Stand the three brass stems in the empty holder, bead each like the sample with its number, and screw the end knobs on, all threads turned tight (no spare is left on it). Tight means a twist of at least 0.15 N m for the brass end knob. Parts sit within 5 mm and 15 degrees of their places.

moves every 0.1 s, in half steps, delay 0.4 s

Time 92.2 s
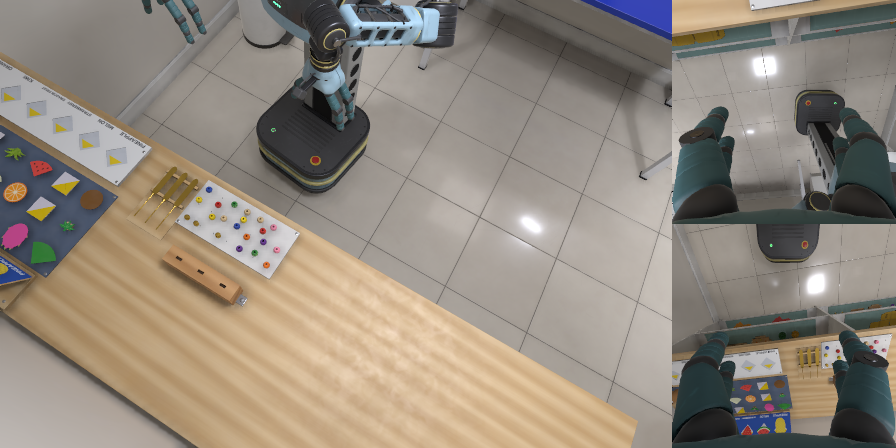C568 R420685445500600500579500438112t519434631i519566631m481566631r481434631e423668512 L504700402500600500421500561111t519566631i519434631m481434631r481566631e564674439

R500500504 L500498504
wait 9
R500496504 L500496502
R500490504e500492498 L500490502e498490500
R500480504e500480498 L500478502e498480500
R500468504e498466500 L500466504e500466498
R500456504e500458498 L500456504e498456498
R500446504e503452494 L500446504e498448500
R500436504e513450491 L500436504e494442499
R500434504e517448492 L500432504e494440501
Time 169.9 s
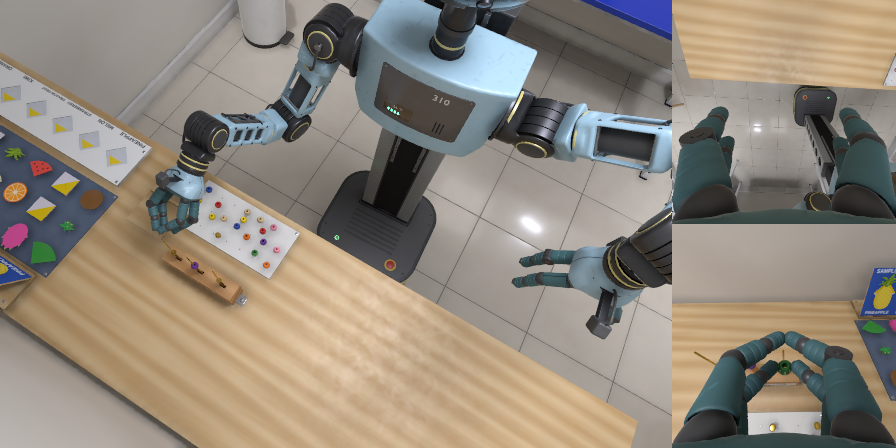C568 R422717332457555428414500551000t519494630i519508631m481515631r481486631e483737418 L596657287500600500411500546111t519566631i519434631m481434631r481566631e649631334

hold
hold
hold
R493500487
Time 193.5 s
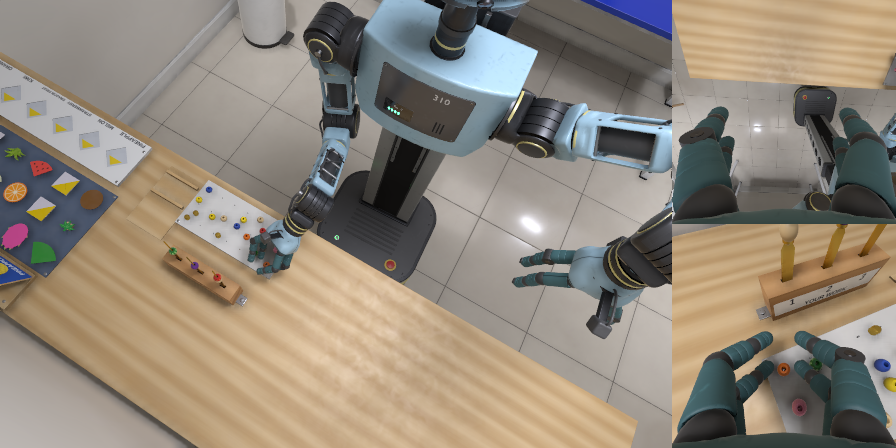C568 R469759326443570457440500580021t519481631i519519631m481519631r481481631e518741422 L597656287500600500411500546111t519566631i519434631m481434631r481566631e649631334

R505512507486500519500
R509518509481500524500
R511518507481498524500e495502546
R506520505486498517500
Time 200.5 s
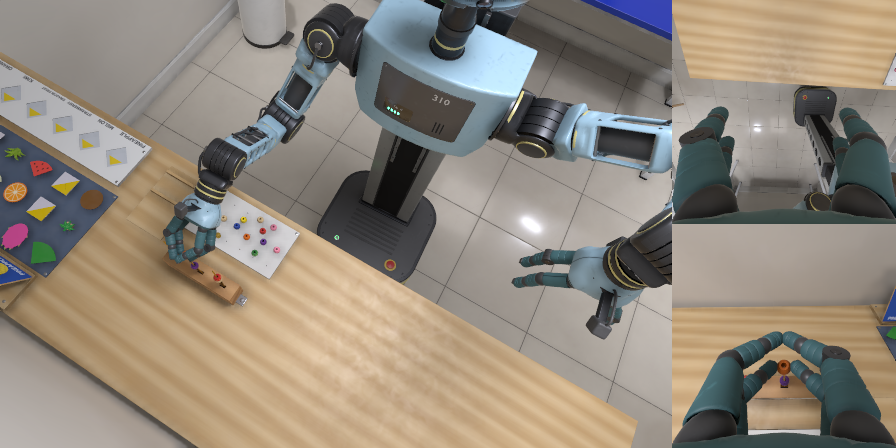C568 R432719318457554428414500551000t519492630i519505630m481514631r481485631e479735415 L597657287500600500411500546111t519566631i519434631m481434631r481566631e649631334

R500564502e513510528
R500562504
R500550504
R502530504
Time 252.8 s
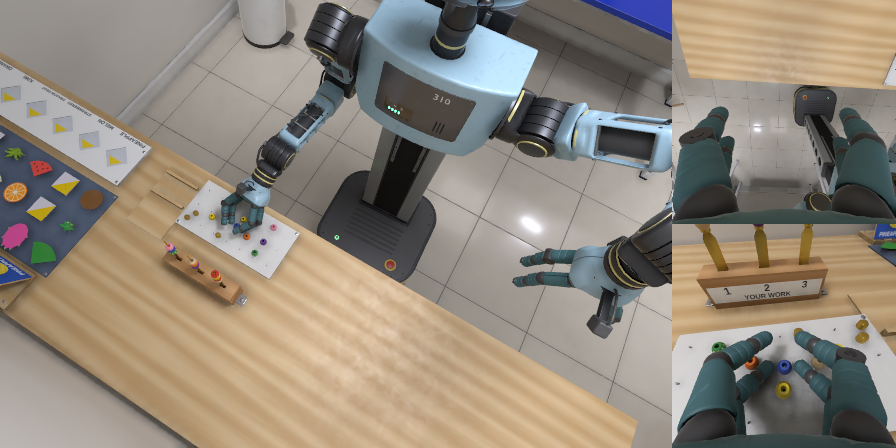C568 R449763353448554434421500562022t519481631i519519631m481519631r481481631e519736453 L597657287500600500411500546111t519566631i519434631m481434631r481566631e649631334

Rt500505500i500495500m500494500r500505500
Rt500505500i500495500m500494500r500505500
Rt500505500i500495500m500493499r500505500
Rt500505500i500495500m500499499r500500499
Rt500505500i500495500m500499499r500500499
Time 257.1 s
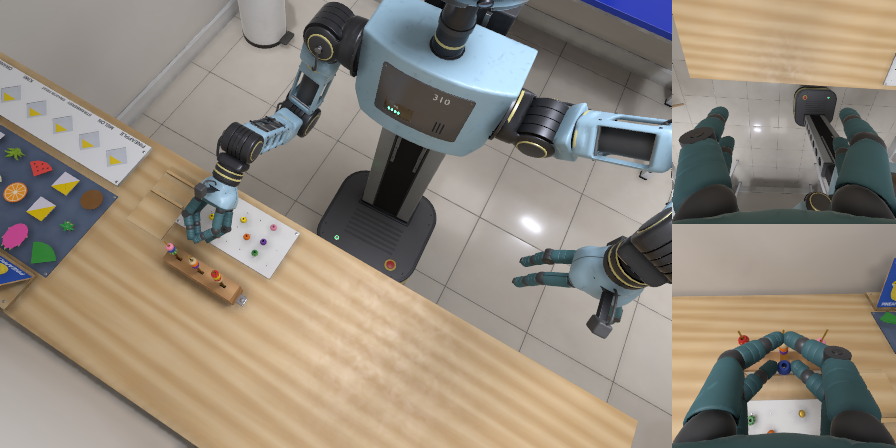C568 R438719327457554428414500551000t519493630i519507630m481515631r481485631e487738420 L597657287500600500411500546111t519566631i519434631m481434631r481566631e649631334

R498504500
hold
R500502502
hold
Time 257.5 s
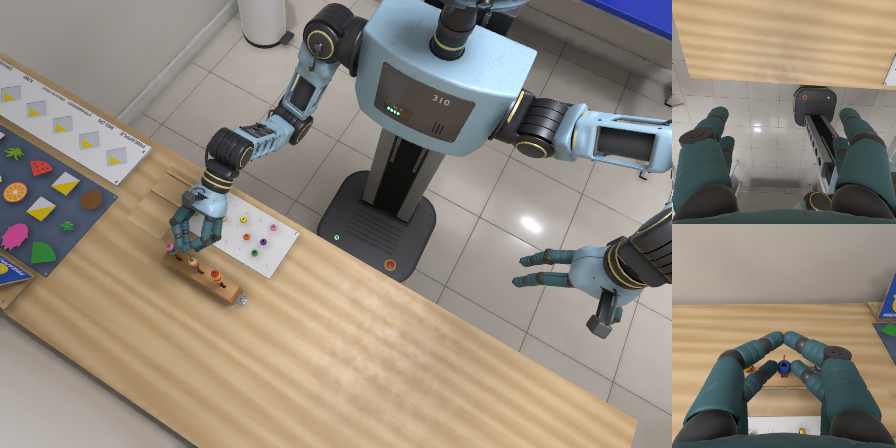C568 R435717323457554427414500551000t519493630i519507630m481515631r481485631e484737416 L597656287500600500411500546111t519566631i519434631m481434631r481566631e649631334

hold
hold
R493500489
R486502476
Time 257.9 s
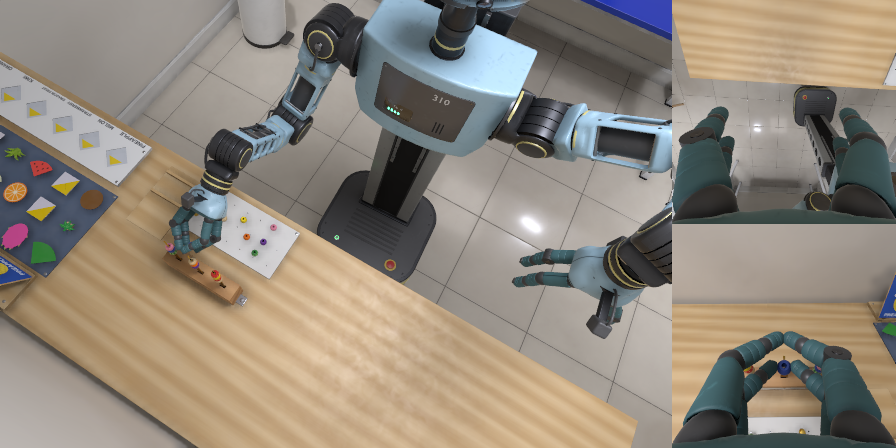C568 R435718323457554428414500551000t519493630i519507630m481515631r481485631e484737416 L597656287500600500411500546111t519566631i519434631m481434631r481566631e649631334

R485504474
R488506483
R495510493
R498514500
R500526502
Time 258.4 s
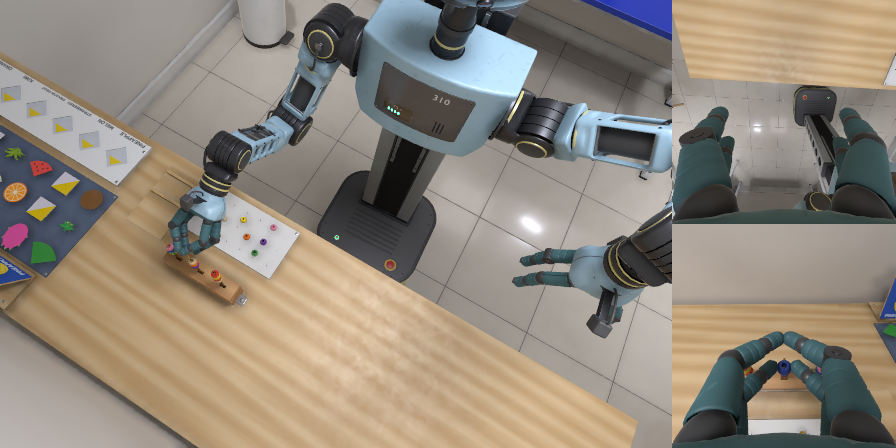C568 R434718321457554428414500551000t519493630i519507630m481515631r481485631e484737414 L597656287500600500411500546111t519566631i519434631m481434631r481566631e649631334

R500536502
R500542502
R500540502
R500528502
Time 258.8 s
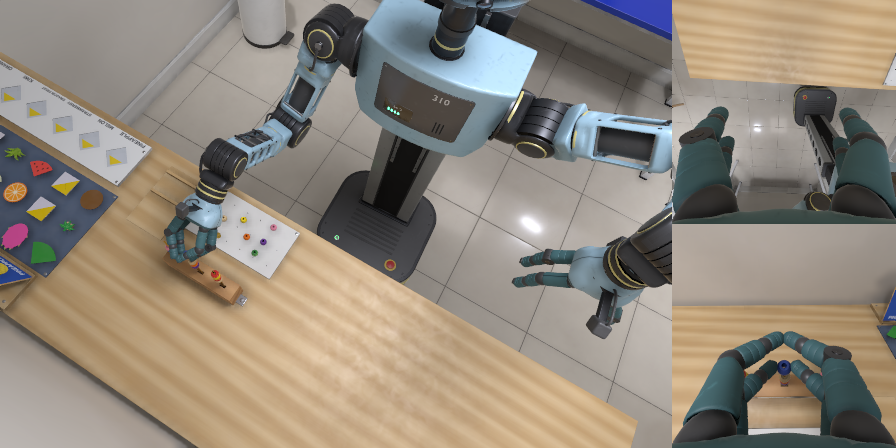C568 R433720319457554428414500551000t519493630i519507630m481515631r481485631e484736413 L597656287500600500411500546111t519566631i519434631m481434631r481566631e649631334

Rt500502499
hold
hold
hold
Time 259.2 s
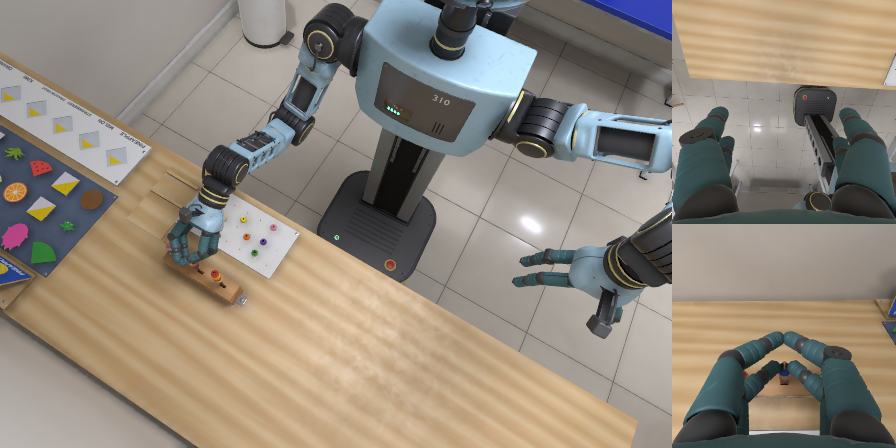C568 R433727318457554428414500551000t519493630i519507630m481512630r481488630e486738416 L597656287500600500411500546111t519566631i519434631m481434631r481566631e649631334

hold
hold
R502500504t500499500i500500499m500497499r500503498
R501500506t500494501i500506500m500501500r500499499
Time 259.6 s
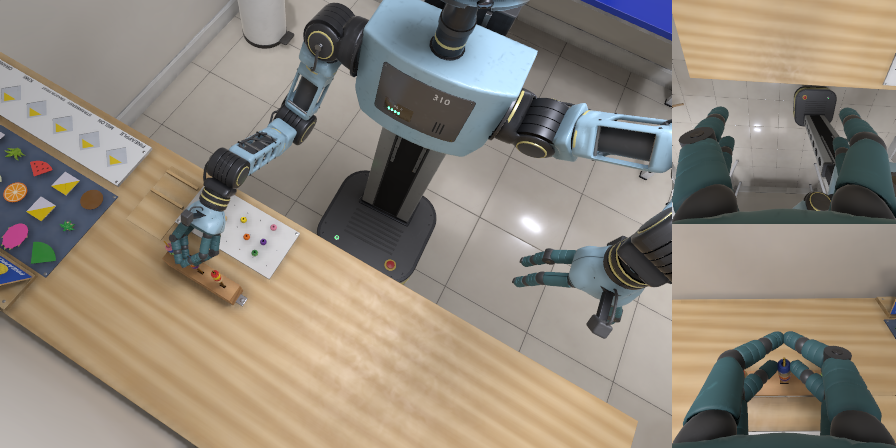C568 R433728318457554428414500551000t519493630i519507630m481514631r481485631e487738416 L597657287500600500411500546111t519566631i519434631m481434631r481566631e649631334

R503500508t500489501i500511501m500504500r500496500
R513498526t500489501i500511501m500505500r500496500
R527498547
R543512567504494496500e519510562
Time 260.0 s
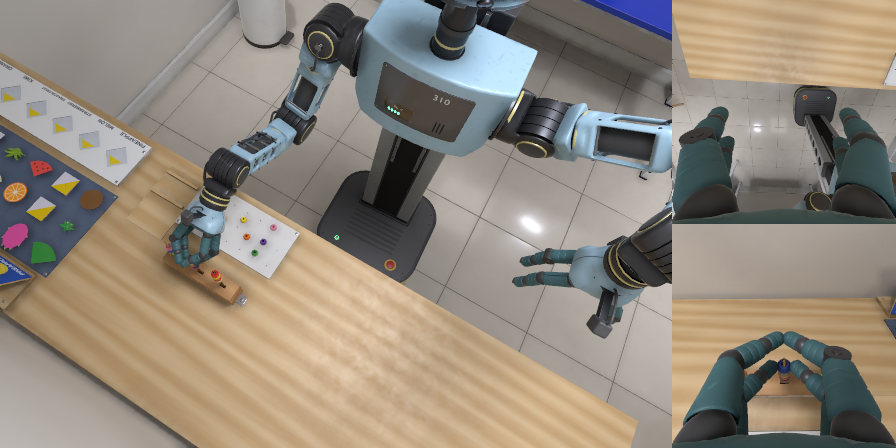C568 R433728319457554428414500551000t519493630i519507630m481514631r481485631e487738417 L597656287500600500411500546111t519566631i519434631m481434631r481566631e649631334

R554532574511486493500i500502500
R559556571517478492500
R559572565517474492500
R562582561508476497500
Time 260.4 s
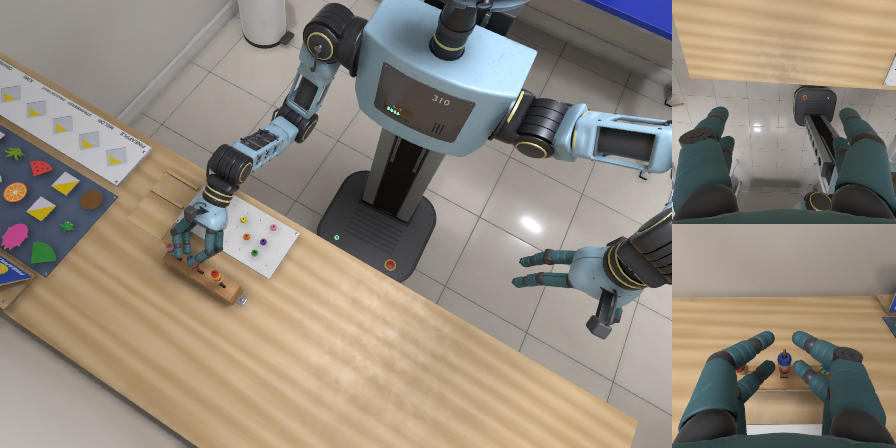C568 R435728322457554428414500551019t519482631i519517631m481518631r481481631e488739419 L597657287500600500411500546111t519566631i519434631m481434631r481566631e649631334

R562584561494482501500
R556584558485488504500
R547580551483492504500
R532568536488496503500
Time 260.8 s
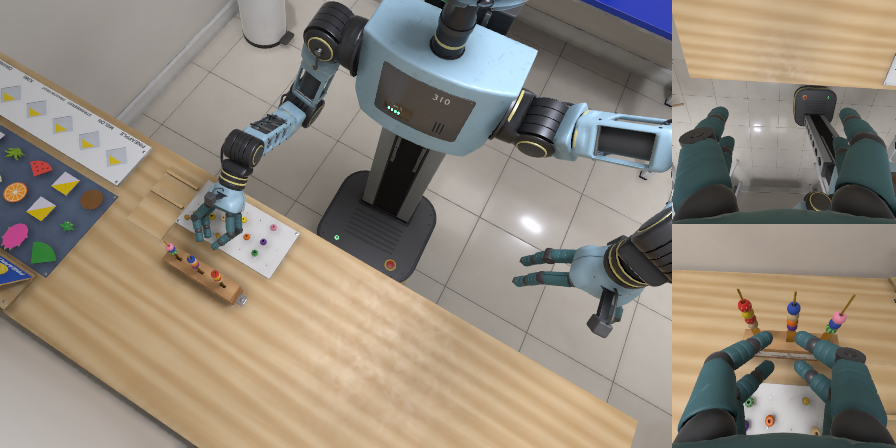C568 R446738335468562428408499540022t519481631i519519631m481519631r481481631e494740437 L597656287500600500411500546111t519566631i519434631m481434631r481566631e649631334

R516556520
R505538507
R500522502
hold
